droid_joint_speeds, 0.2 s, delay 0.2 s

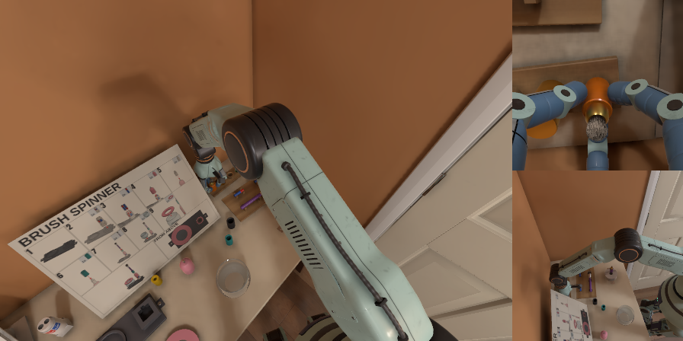R joints -19 53 69 -4 51 -62, 579 208 40, 1 -1 -100, 12 99 -1, 21, tips 0 -18 147, 15 9 147, -17 10 147. Torso joints 282. Base. Camera 46 189 728, 62 -18 -77, -28 -96 0

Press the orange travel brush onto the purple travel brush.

[0.01, -0.13, 0.01, 0.01, 0.11, -0.02, 0.97, 0.000, 0.000, 0.000, 0.000, 0.000, 0.000, 0.000, 0.000, 0.000, 0.000, 0.000, 0.000, 0.00]
